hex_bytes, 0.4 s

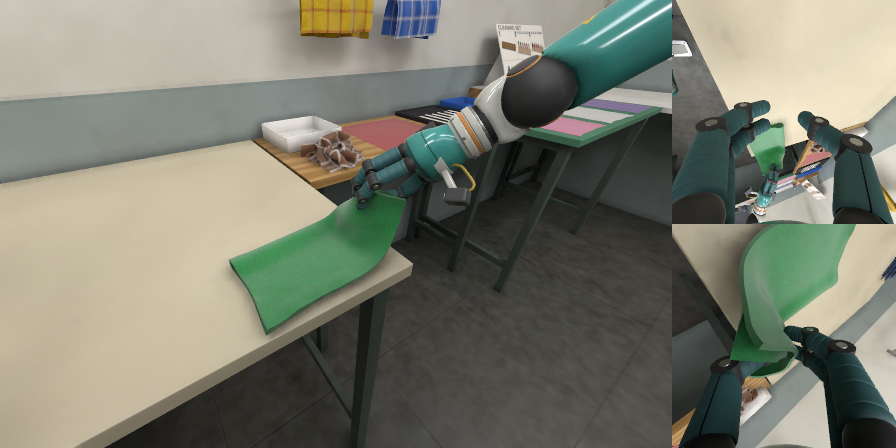R 45 202 365, -75 65 15, -63 -62 -47, 0, tips 0 -9 144, 12 7 145, -12 9 145. L -306 137 128, 15 86 48, -53 -34 78, 30, tips 0 24 146, 12 -23 147, -12 -23 147. Base. Head -33 34. Camera 1062, 0 56 83, 100 0 0

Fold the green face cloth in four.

817925815A078006B2FFF800800800800800800800800800800800800800800800C2A800800800800800800800800800800800800800800
